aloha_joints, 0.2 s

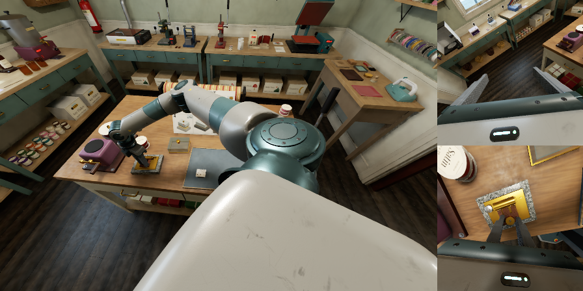R joints 75 31 -101 74 -98 68 132, 680 -224 66, 0 0 -100, -100 -7 0, 33. L joints -24 71 77 142 -96 93 24, 412 507 556, 81 4 -59, -7 -99 -16, 128. Torso joints 931. Base. Head -59 51. Camera 94 -63 770, 32 -54 -78, -86 -51 0
[-0.415, 1.234, 1.342, 2.485, -1.669, 1.626, 0.415, 1.00, 1.300, 0.534, -1.770, 1.295, -1.714, 1.180, 2.312, 0.26, 0.931, 0.000, 0.000, 0.000, -1.033, 0.892]

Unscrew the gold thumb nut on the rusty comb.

[-0.415, 1.234, 1.342, 2.485, -1.670, 1.625, 0.415, 1.00, 1.289, 0.533, -1.749, 1.294, -1.729, 1.194, 2.658, 0.26, 0.931, 0.000, 0.000, 0.000, -1.031, 0.893]
